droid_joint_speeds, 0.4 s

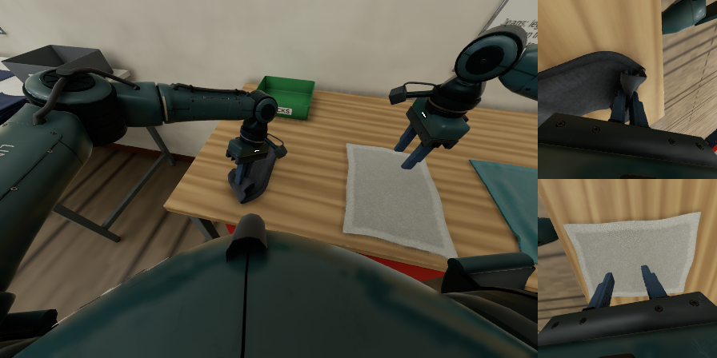R joints 103 77 -95 115 96 -96 -39, 384 -357 972, 1 0 -100, 98 -22 1, 48. L joints 92 5 -108 73 106 -98 -73, 431 47 863, -29 33 -90, -58 69 44, 8. Torso joints 355. Base. Head -5 52. Camera 104 -6 1276, 61 -5 -79, -9 -100 0

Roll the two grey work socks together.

[0.00, 0.00, 0.00, 0.00, 0.00, 0.00, 0.00, 0.56, -0.02, -0.06, -0.01, -0.12, 0.02, -0.06, -0.01, 0.96, 0.000, 0.000, 0.000, 0.000, 0.00, 0.00]
